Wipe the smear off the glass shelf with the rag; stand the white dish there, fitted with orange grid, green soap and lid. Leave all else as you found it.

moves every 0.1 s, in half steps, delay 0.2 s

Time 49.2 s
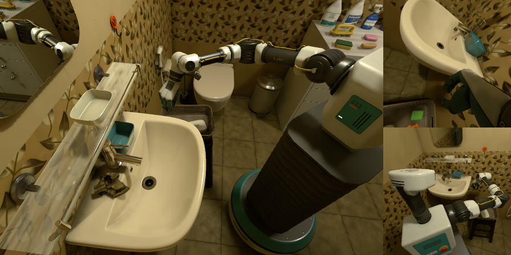C550 R481681431498600505450503413018t515530624i523563626m507564625r490540566l479539560e570622465

R553590532502480511500i500501500m500501500
R556592532502480514500
R558590528501480516500
R558584526502482514500
R554576523502484514500t500499500
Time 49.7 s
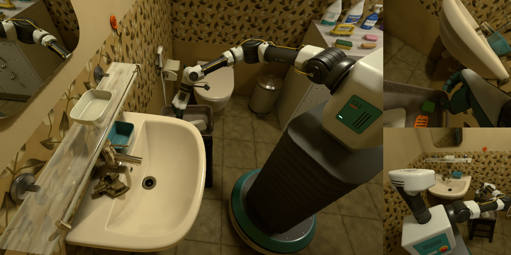C550 R493706441487599504468500405019t515530624i523564626m507564625r490540566l479539560e576623469

R547566520502486514500
R539552515502490511500
R523526506
R510506500502498501500
hold
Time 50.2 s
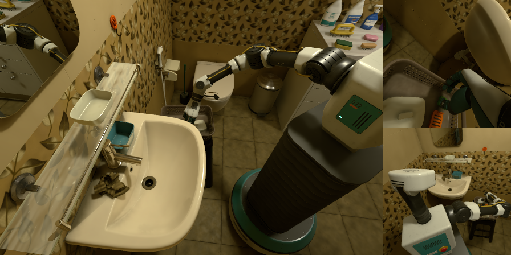C550 R505726447475597503481498402020t514529624i523564626m507565625r490540566l479539560e583631469

R501496498
hold
B499496502
B497490504
B495482507
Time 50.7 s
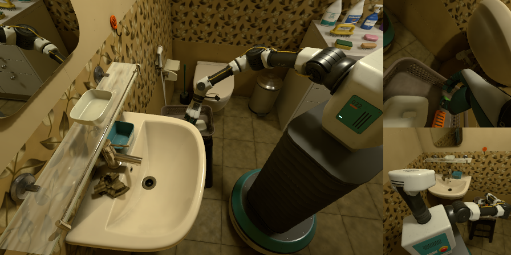C550 R506728447474597503482498402020t514529624i523564626m507565625r490540566l479539560e584632469

B493475510
B492469513
B491465515
B490463516
B489462516
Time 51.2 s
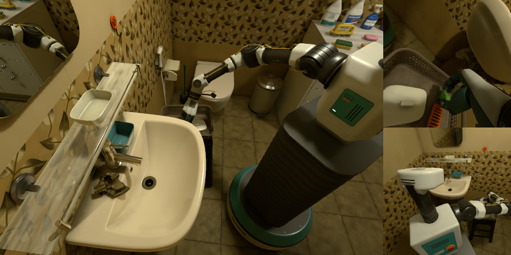C550 R500728453474597502485498401020t514529624i523564626m507565625r490540566l479539560e577633477

B489462516
B490464515
B491467514
B492470513
B494476510
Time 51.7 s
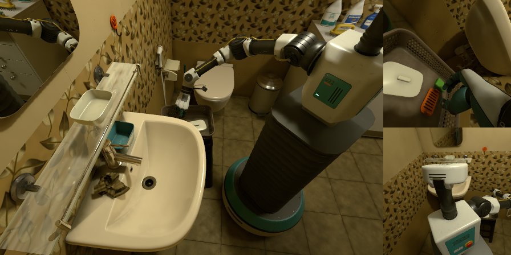C550 R489728465474597501491498400020t514529624i523564626m507565625r490540566l479539560e565632493

B496483507
B497491504
hold
hold
hold
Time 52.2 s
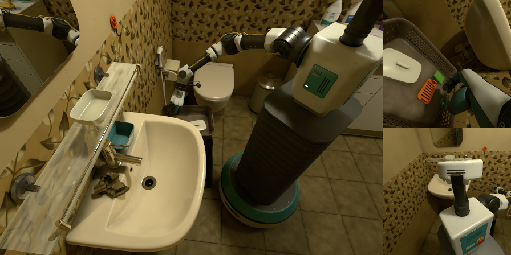C550 R482728471474597500494498400020t514529624i523564626m507565625r490540566l479539560e557632502

hold
hold
R501526513
R501554520
R501568516
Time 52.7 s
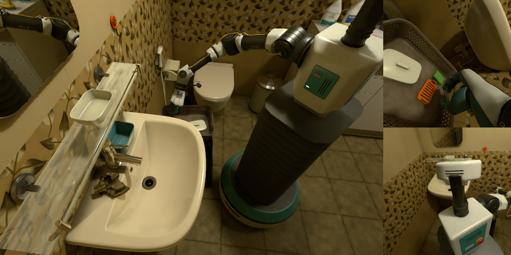C550 R483728470474597500494498400020t514529624i523564626m507565625r490540566l479539560e557632502

R501564508
R503554502
R503542500
R503528500
R504518498
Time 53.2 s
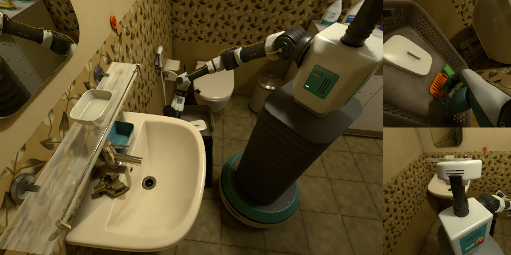C550 R483744474474597499494498400020t514529624i523564626m507565625r490540566l479539560e556649489

R503510500
R503504500
hold
R504498498
Rt501505500i501495500m500495500
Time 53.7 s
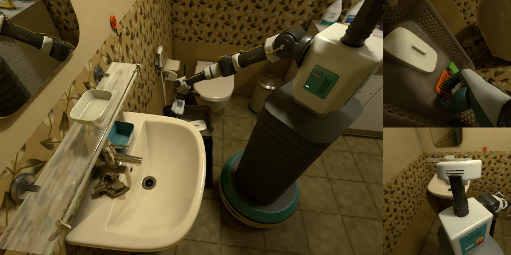C550 R483750474474597500494498400020t514529624i523564626m507565625r490540566l479539560e553652481

hold
Ri500495500m500495500
Rt500504500i500494500m500495500
Rt500504500i500495500m500495500
Rt500504500i500494500m500495500
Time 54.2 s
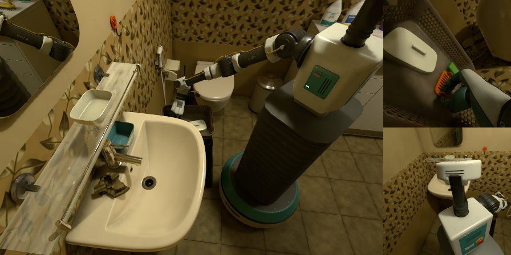C550 R482750474474597499494498400011t515533624i524559625m507560625r490540566l479539560e552653480

Rt500499500i500495500m500495500
Rt500501500i500499500m500499500
Rt500507497i499498498m499498498r500500499l500500499
Rt501514496i499497498m499496497r500500497l500500497
Rt502516494i499494497m499495497l501500497
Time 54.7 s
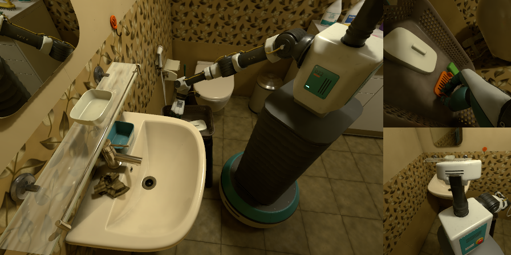C550 R482750474474597500494498400002t515535625i524552626m507553626r490540566l479539560e552653480

Rr500500497
Rt502514495m500494497r500500497l501501497
Ri498494498
Rr500500497l500500498
R503494500r500500497l500500498
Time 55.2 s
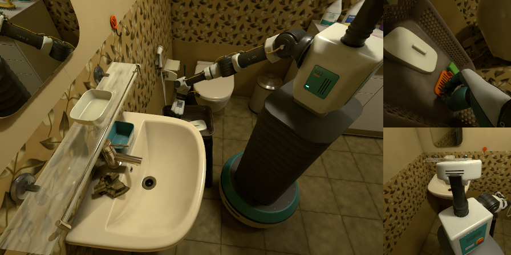C550 R482750474474597500494498400000t515538624i524552625m506553624r490540562l479540555e552653480

R503484500
R503470500r500501497l500501498
R503448500t501509497i499496498m500496498
R503428500
R500406493500498500500r499501499l500501499
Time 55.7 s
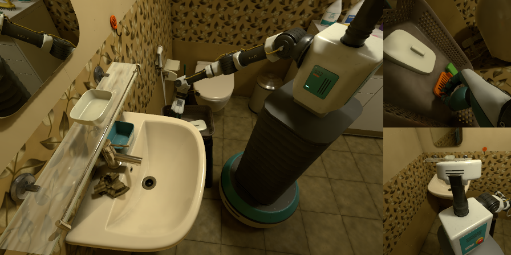C550 R482747474474597500494498400000t515538624i523552625m506553624r490541558l479540552e555651484

R494394484500496497500t501510497m499496498
R486392468501492496500r499501499
R479396456500488493500t501511496i499494498m499495497r500502499
R473396447500488493500t501509497i499495498m500495498
R470398445500486493500m500496498
